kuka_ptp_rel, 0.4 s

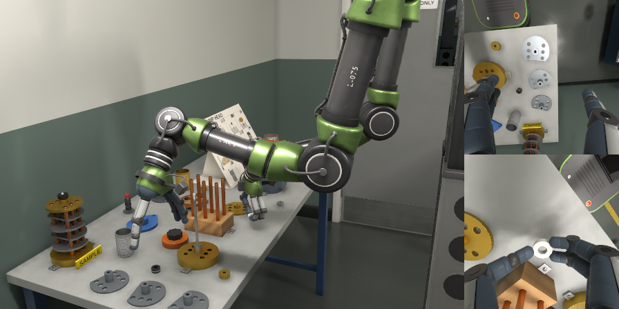R joints -25 0 79 -40 -64 -102, 468 -110 34, 1 1 -100, -77 63 0, 21, tips 0 -19 129, 12 19 131, -12 18 131. L joints 6 6 100 -38 -92 -112, 507 335 202, 0 0 -100, 17 99 0, 126, tips 0 75 145, 12 -74 147, -12 -74 147. Torso joints 816. Base. Camera -22 1030 646, 42 -86 -30, -90 -43 -3

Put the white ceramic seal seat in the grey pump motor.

R: PTP_REL {A1 10.55, A2 -3.12, A3 13.79, A4 5.73, A5 -2.40, A6 -16.14}
R: GRIP(5.8)
L: PTP_REL {A1 0.02, A2 0.03, A3 -0.06, A4 0.01, A5 0.02, A6 0.00}
